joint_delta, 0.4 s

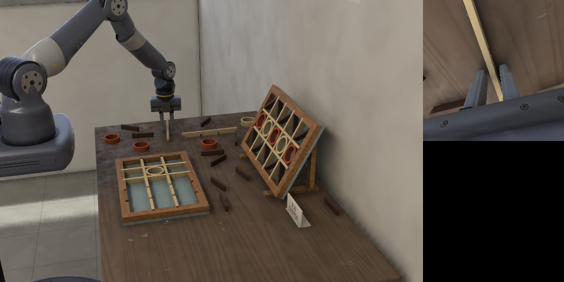R joints -36 69 66 0 45 -46, 502 324 17, 0 0 -100, 99 -13 0, 22. Torso joints 587. Base. Camera 283 -1470 755, 19 89 -41, 98 -22 -2

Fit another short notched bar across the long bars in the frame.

R499501499500500501478
